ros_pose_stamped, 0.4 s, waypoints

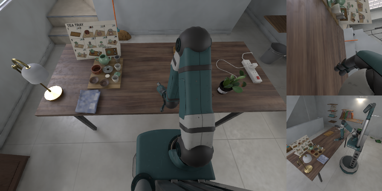R 485 20 81, 43 -38 -82, 78 61 13, 96, tips 15 -12 123, 21 105 124, 4 107 126. Base. Head 0 60. Camera 7 173 848, 50 0 -87, 0 -100 0
pose: {position: {x: 0.4854, y: 0.0199, z: 0.0810}, orientation: {x: 0.438, y: 0.847, z: -0.073, w: 0.292}}
gripper: {position: 0.0960}
thumb: {thumb_x: 0.0155, thumb_y: -0.0121, thumb_z: 0.1230}
index: {index_x: 0.0210, index_y: 0.1055, index_z: 0.1243}
middle: {middle_x: 0.0039, middle_y: 0.1069, middle_z: 0.1255}
base: {forward: 0.0000, left: 0.0000, turn_left: 0.000}
head: {pan: 0.002, tilt: 1.047}

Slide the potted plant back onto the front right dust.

pose: {position: {x: 0.5016, y: -0.1357, z: 0.0851}, orientation: {x: 0.501, y: 0.772, z: -0.166, w: 0.356}}
thumb: {thumb_x: 0.0155, thumb_y: -0.0121, thumb_z: 0.1231}
index: {index_x: 0.0209, index_y: 0.1056, index_z: 0.1245}
